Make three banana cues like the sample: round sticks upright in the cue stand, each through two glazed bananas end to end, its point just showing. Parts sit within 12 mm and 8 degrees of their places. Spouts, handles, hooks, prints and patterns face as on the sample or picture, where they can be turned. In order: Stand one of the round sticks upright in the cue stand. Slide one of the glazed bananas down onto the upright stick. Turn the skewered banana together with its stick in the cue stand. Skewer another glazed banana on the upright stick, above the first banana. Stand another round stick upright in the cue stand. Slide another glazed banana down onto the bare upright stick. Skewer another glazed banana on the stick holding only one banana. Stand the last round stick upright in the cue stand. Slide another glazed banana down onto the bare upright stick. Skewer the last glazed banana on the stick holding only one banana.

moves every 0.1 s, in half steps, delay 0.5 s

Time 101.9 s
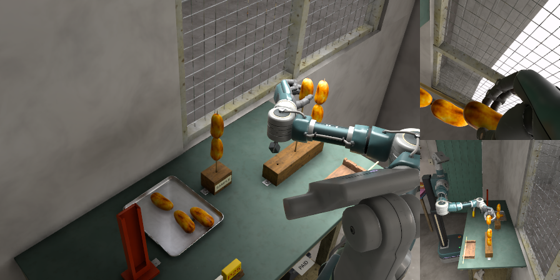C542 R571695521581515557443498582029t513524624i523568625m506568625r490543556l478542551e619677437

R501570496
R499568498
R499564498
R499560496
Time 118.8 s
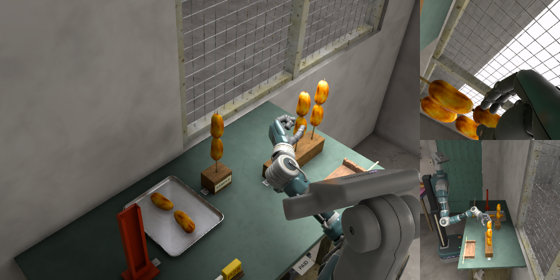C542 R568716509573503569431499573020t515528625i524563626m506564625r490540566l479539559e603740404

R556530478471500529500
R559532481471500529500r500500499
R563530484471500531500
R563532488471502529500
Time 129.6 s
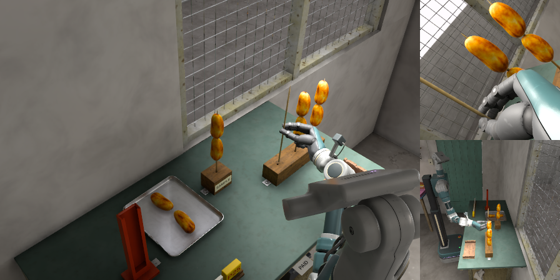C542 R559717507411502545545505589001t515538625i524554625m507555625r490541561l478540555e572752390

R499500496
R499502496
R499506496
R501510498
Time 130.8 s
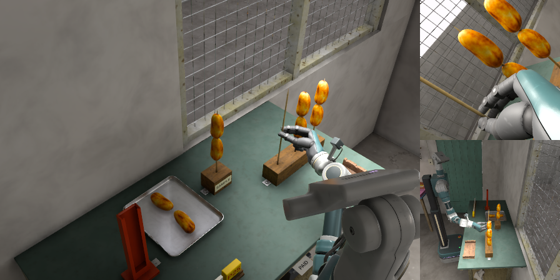C542 R558721507411502545545505589001t516538625i524554626m506555626r490541561l478540555e572752389

R501514498t500502500i500499500m500499500
Rt500499500i500500499m500501500
Rt500499500i500501499
Rt500498500i500502500m500502500
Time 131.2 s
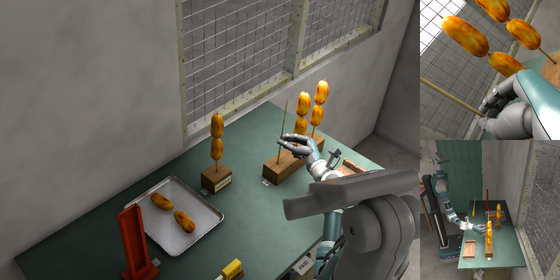C542 R558729507411502545545505589001t516538625i524554626m506555626r490541561l478540555e573753386

Rt500498500i500503500m500503500
Rt500495500i500506500m500506500r500500501l500500501
Rt500491499i500510500m500510500r500500502l500500502
Rt500487499i500514500m500514499l501499502
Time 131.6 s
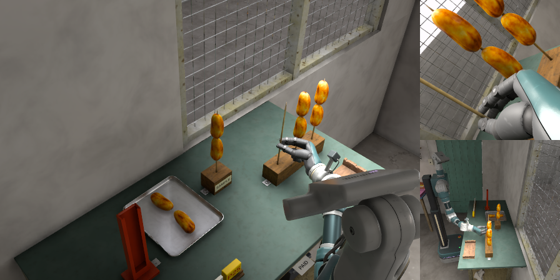C542 R558732507411502545545505589003t515537626i524554625m506555626r490541561l478540555e573753385

Rt500487499i500514500m500513499r500500502l501499502
R505498495r500500502l500500502
R511498491l500500502
R519496483497496497500r500500502
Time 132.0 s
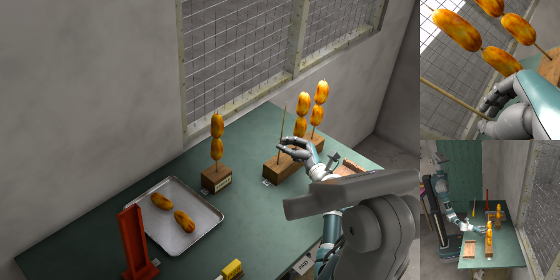C542 R558732507411502545545505589011t515533625i524559625m506560626r490541561l478540556e573753385

R523494475493492494500i499500500
R523492469490488491500r500499501
R515490461485482486500
R496490453482478483500
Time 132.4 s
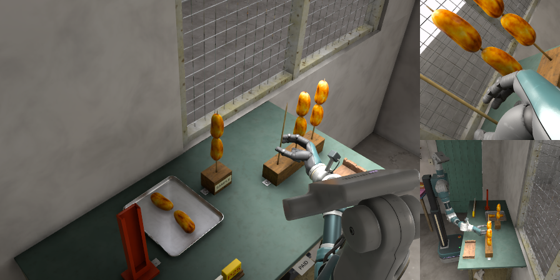C542 R559732507411502545545505589039t515520624i524574625m506574625r490541564l479539559e573753385

R475488449481476480500
R451488445479476480500e530494504
R433486442477476477500e522494510
R420490443478478475500e514494516
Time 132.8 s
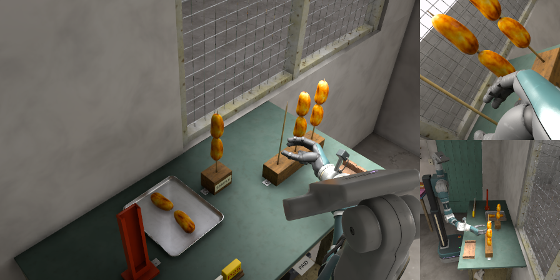C542 R563732502408508539540508591041t515519624i523575625m506575625r490540566l479539560e579753383

R412492444478480473500
R402494448478482473500
R397498451479484471500
R393504458479488469500
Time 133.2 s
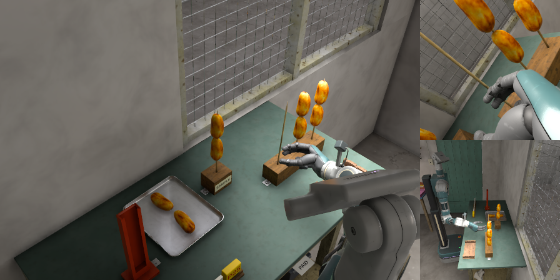C542 R557730491406526522527517595041t515519624i523575625m506575625r490540566l479539560e588752382

R391506466482492468500
R389510475484498467500
R386514483487500463500
R386518493487504463500
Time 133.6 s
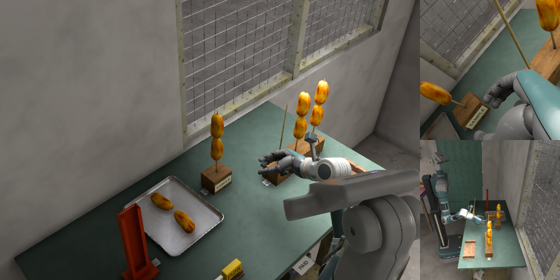C542 R538730480411545504518528594041t515519624i523575625m506575625r490540566l479539560e589751386

R386520500489506464500
R387522504491508464500
R386524506494510463500
R389526511496512463500
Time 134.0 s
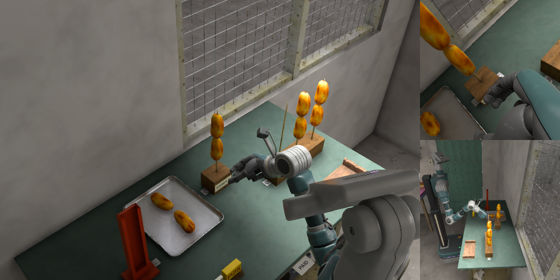C542 R516733473424564494522535591041t515519624i523575625m506575625r490540566l479539560e583748397

R395528512497512464500
R406530511499514465500
R415532508499514465500
R430532506499514466500
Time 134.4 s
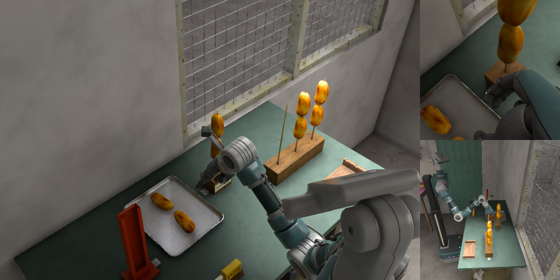C542 R494738474442581491536535587041t515519624i523575625m506575625r490540566l479539560e566742410

R449528505500512471500
R468522502500508479500
R484516498500506485500
R495508496
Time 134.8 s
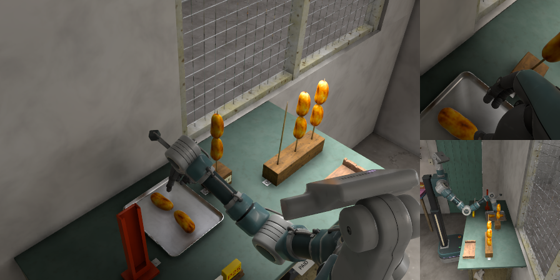C542 R474745477464593494551525582041t515519624i523575625m506575625r490540566l479539560e544731416

hold
R501500496500500500500
hold
hold
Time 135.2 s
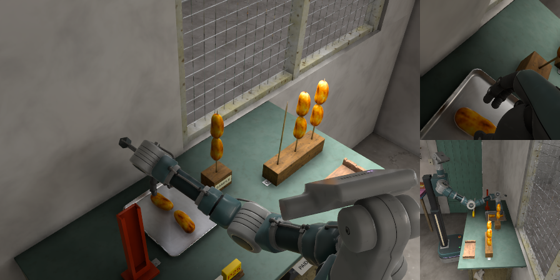C542 R464750478482598495561515578041t515519624i523575625m506575625r490540566l479539560e528719417

R499502498
R499510498500498500500
R497520495
R497530495500498500500
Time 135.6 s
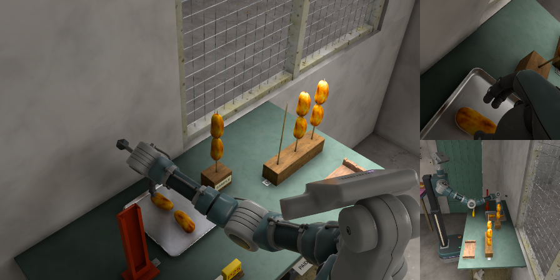C542 R464751478484599495562514577041t515519624i523575625m506575625r490540566l479539560e526717416

R498534493500498500500
R500536494t500501500i500499500
R500528494t500505500i500495500m500496500
R499520496
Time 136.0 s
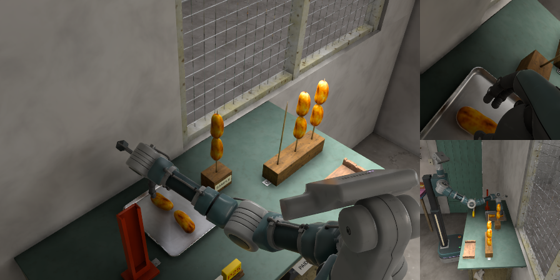C542 R464753478484599495562514577041t515519624i523575625m506575625r490540566l479539560e525717416

R499508496t500505500i500495500m500496500
Rt500504500i500498500m501496500
Rt500499500i500501500m501496500
Rt500500499i500499500m500501500
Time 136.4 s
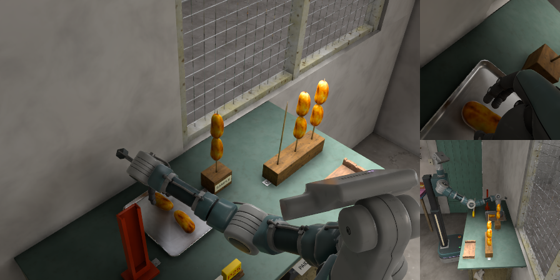C542 R463760478484599494561514578040t515519624i523574625m506575625r490540566l479539560e525719415

Rt500505499i500497499m500499499
Rt501511498i500494499m500498499r500500498l500501498
Rt501512498i499494499m500495499r500500497l501500497
Ri499494499l501501497
Rr500500497l501501497
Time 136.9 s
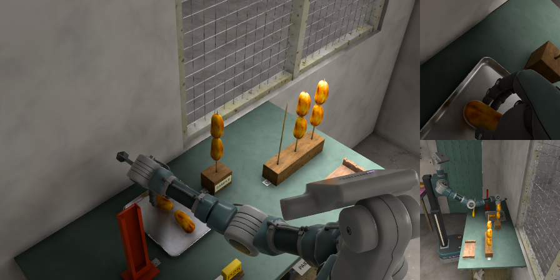C542 R463762477484599494561514578033t515522625i524571625m507569625r490540566l479539560e525719414

R501492498r500500497
R501484498l500500498
R501468498502498499500r500500497l500500498
R502454499504496495500
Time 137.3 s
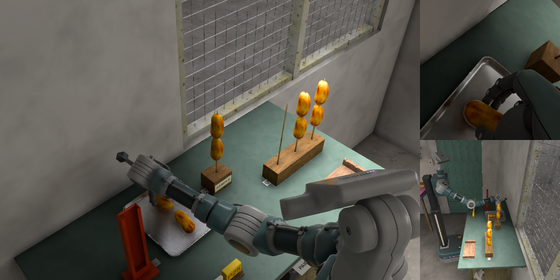C542 R463762477484599494561514578030t515525624i524570625m507569625r491540563l479539557e525719414

R501438502505494491500r499501497l500501498
R500430506508492486500
R501424513512486478500
R505424520514482471500r500501499l500501499
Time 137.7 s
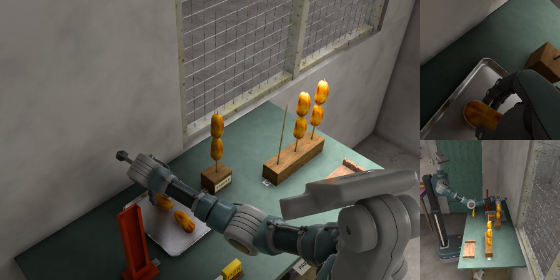C542 R463760477484599494561514578029t515525624i524570625m507569625r491540560l479540554e525719414

R509420527515480469500
R514418533515480469500
R518414538515480469500r500501499l500500499e496448528
R524412540513480466500
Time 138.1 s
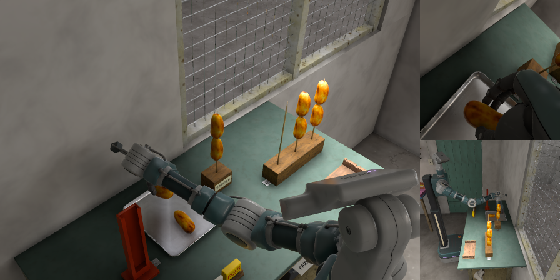C542 R463748479492600498558506582029t515525624i524570625m507569625r490541557l479541552e524715416

R531412540513478466500
R534412536512478466500
R542412536509478467500
R549412534509480467500
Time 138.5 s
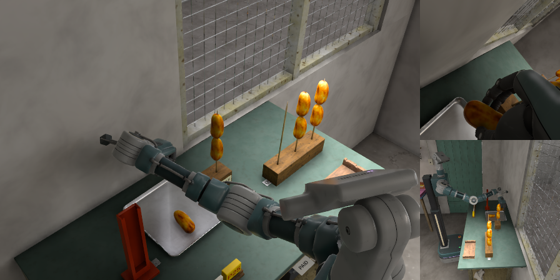C542 R466732486514599509545486588029t515525624i524570625m507569625r490541557l478542551e521707420

R557416528508480465500
R562418523506480464500
R567422519504480464500
R574426516501480465500
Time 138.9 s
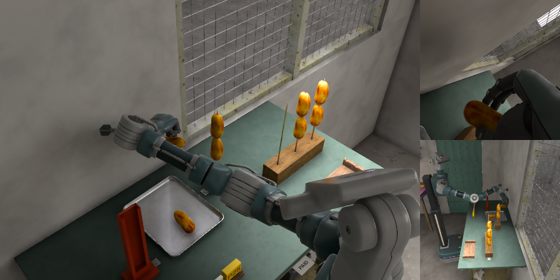C542 R473714495534592520526470592029t515525624i524570625m507569625r490542556l478542551e523699426

R582434510500480463500e576488542
R587438507500482463500
R593444503500482463500
R598450500497482464500
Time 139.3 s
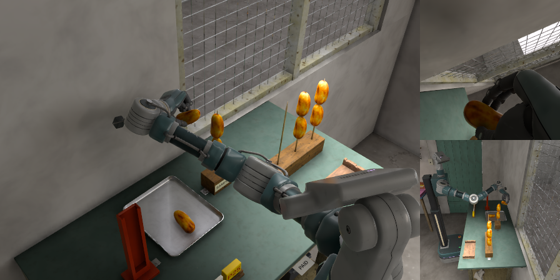C542 R485697502552580530504462593029t515525624i524570625m507569625r490542556l478542551e531695433

R604460498496484463500
R606468498494486463500
R609478497494486463500
R609488497494484463500
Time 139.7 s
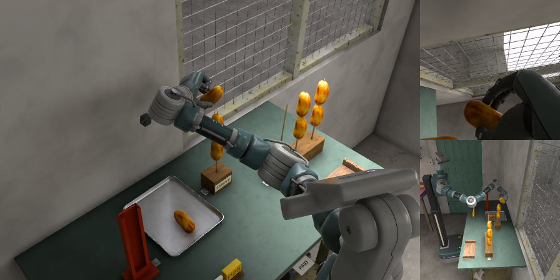C542 R502683505566565539482464591029t515525624i524570625m507569625r490542556l478542551e546693442

R608500499494484463500e630478494
R604510500494486463500e630470486
R591518502493488465500
R576522504494490469500
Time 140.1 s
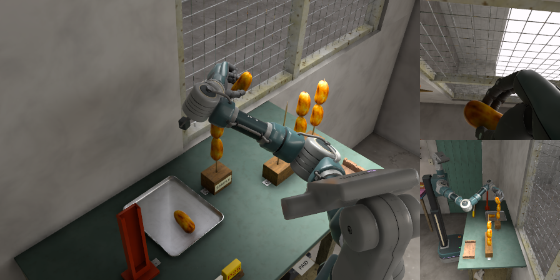C542 R524675505575547546463474589029t515525624i524570625m507569625r490542556l478542551e567692447

R553520504496492478500
R535516501496494484500
R517508498
R507502498
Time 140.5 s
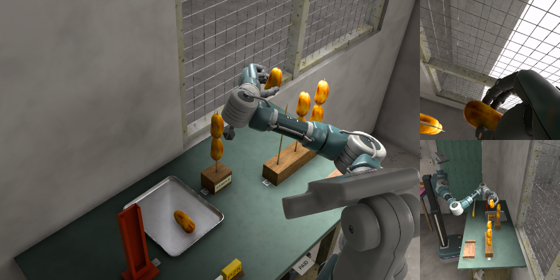C542 R546675506580529552448490585029t515525624i524570625m507569625r490542556l478542551e593687446

hold
R499498496500500500500
hold
R501500498
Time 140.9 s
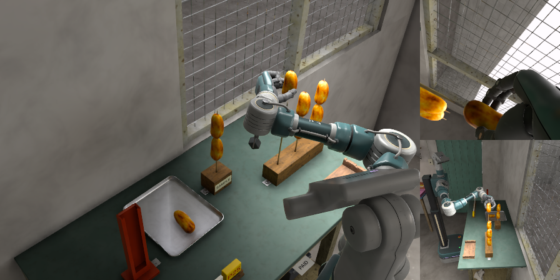C542 R556678507581518556443501582029t515525624i524570625m507569625r490542556l478542551e608682442

R501504498
R501510498502500501500
R499516498
R499520498t500510498m499495498r500501500
R499526496
R499534496
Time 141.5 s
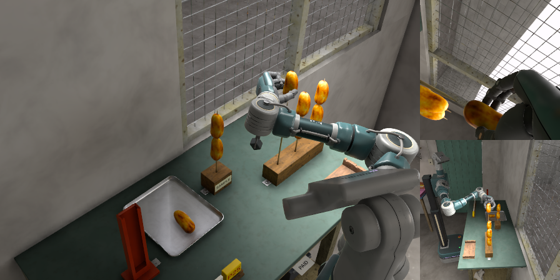C542 R556679507581518556443501582029t515525624i524570625m507569625r490542556l478542551e609681442

R499544496
R499552496
R499560496
R499564496501500498500
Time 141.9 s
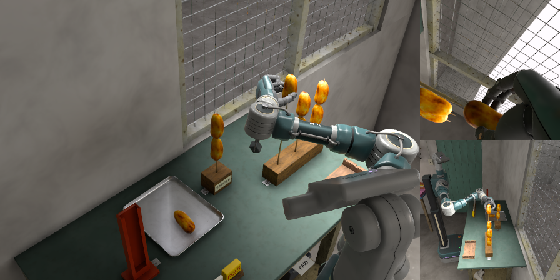C542 R556682508581518556443500582029t515525624i523570625m506569625r490542556l478542551e609682441

R497566495
R498568493
R500568494500500500500t503510498i500494499
R500568494
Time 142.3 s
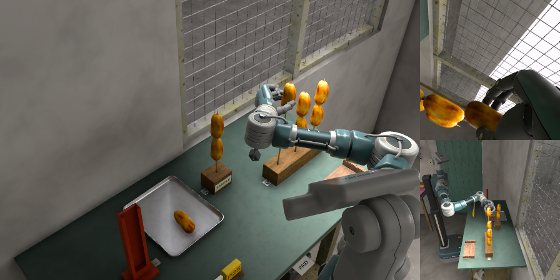C542 R556690508581518556443500582029t514525624i523569625m506569625r490543556l478542551e610683441

R497566495
R497566495500500500500
R500566494501500498500
R500566494
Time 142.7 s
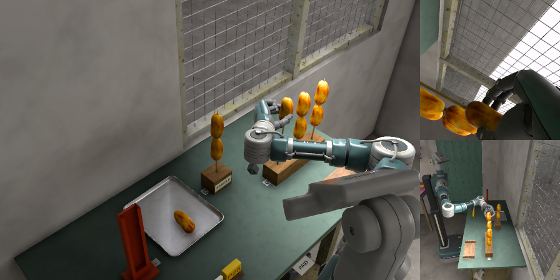C542 R555703507581517557443500582029t513525624i523569625m505569625r490543556l478542551e609687440

R500562494e488520499
R499550496500500500500
R499534496t503509498m501496499
R499520496t501504499i500498499m500498499
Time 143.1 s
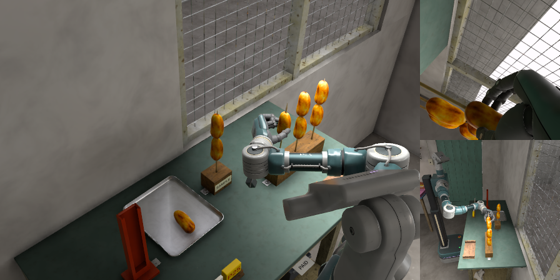C542 R555715507581516557443499582029t514525624i523569625m505569625r490543556l478542551e608691440

R499510496t499500500i500501500m499500500
Rt499499500m499501500
Rt500499500i500502500m500502500
Rt500498500i500502500m500503500
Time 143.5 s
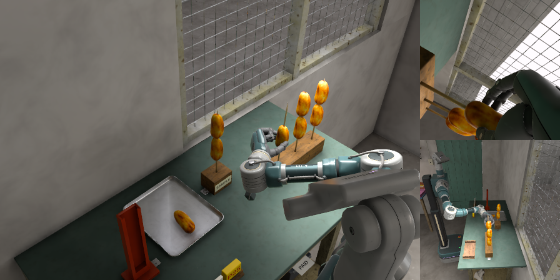C542 R555727506581515557443500582029t514525624i524569625m505569625r490543556l478542551e606695439

Rt501496500i500504500m500504500
Rt501494500i500506500m501506500r500498504l500498504
Rr500499504l500499503
Rr500498507l501498506
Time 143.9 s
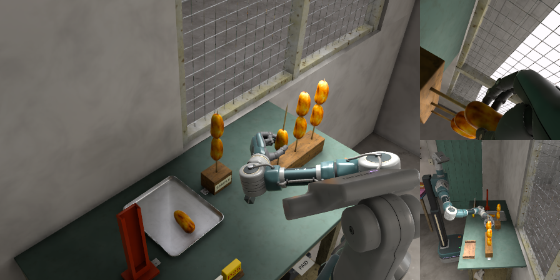C542 R555730506581515557443500582032t514523624i524570625m505570625r490543556l478542551e606697439

Rl501500503
Rr500500503l500500503
R494496492r500500502l500500502
R485494486r500500502
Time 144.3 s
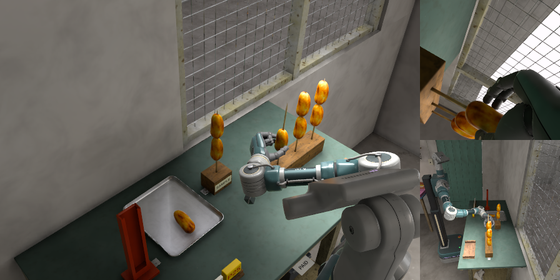C542 R555730506581516557443500582040t514519624i524575625m505575625r490542557l478541551e606697439

R475494479498494501500
R471492476495490503500t500502500i500497500m500498500r500500501l501499502
R473490472493482504500t501504500i500498500m500499500l501500501
R476488473488476505500t501508500i500496500m500497500r500500498l500500499
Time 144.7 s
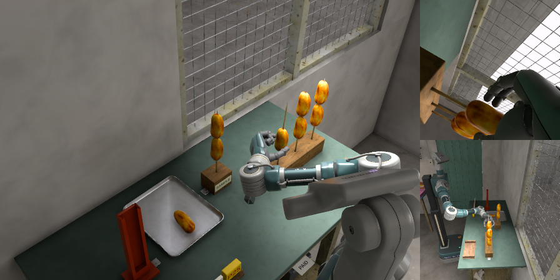C542 R555730506581516557443500582046t515516624i524578625m506577625r490541563l478540557e606697439

R483490472484470506500t500501500i500499500m500500501r500500501l500500501
R487490473481466507500t500504500i500497500m500498500r499500500l500500499
R489492474481464509500t500497500i500501500m500500501r500500501l500500501
R490490475481464509500t500498500i500501500m500499500
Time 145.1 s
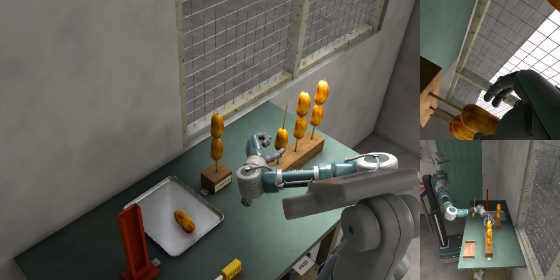C542 R550730503579517559440501580045t515517624i524577625m506577625r490540565l479539559e605697439

R491492473481466509500
R490490470479466507500
R490492468479464507500
R490490468479464507500
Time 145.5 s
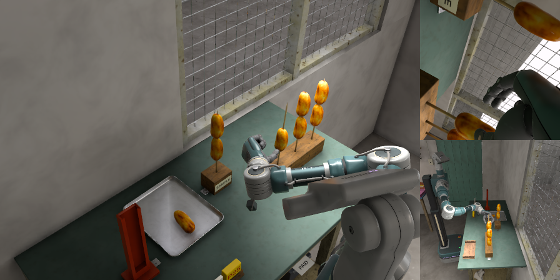C542 R545728498565527571425505566038t515521624i524574625m506575625r490540566l479539559e611690439

R488492468478466506500
R484492467478466506500
R481494464476466506500
R480496461476466504500
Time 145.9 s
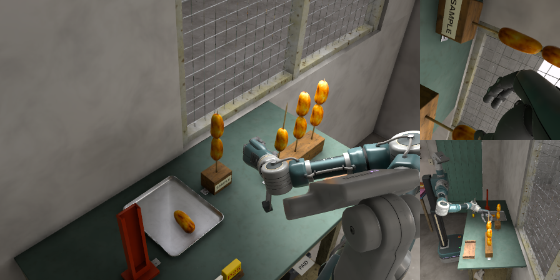C542 R543727494544540580411509544040t515519624i524575625m506575625r490540566l478539560e620676436

R474498460474468503500
R467502456475468501500
R453506454473468501500
R439512450473470499500e485518519
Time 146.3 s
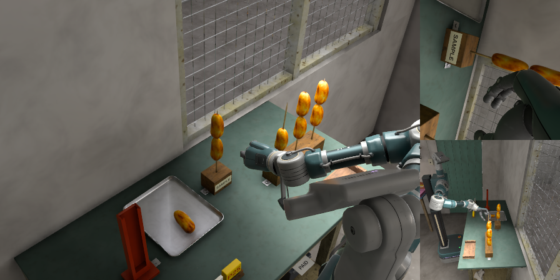C542 R539726488522554581402509520040t515519624i524575625m506575625r490540566l478539560e626662432

R425518448473472499500e473562530
R416524450474474497500
R408530452474474495500
R403534452476474496500
